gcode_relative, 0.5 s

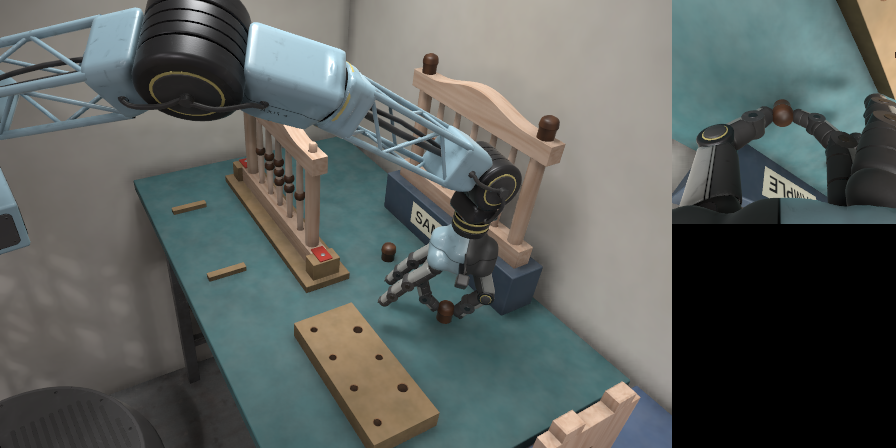R 758 -471 60, -3 4 -100, -63 78 5, 22, tips 0 -26 175, 30 109 169, 0 20 177, -30 109 169. Base. Camera 145 -923 758, 49 64 -59, 81 -59 4

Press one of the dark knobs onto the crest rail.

G91 G1 X-4.6 Y17.7 Z109.0 A0.0 B0.0 C5.9 S7.0
M100 (index) 0.0 -9.0 5.0
M100 (ring) 0.0 -8.4 5.1
